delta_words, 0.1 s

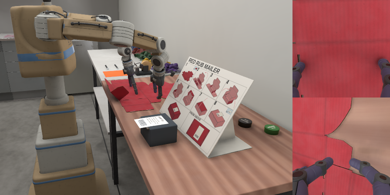R 56 452 1265, -3 89 45, 29 44 -85, 28, tips 0 -23 146, 0 22 147. L -78 487 1458, 19 98 4, 27 -1 -96, 126, tips 0 76 146, 0 -75 146. Base. Camera 502, 0 35 94, 100 0 0

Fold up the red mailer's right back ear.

R near 1 tipaway 0t500500499i500499500 L left 2 down 12 tipaway 1 tipleft 1 close 7t500492502i500510503 B500500500
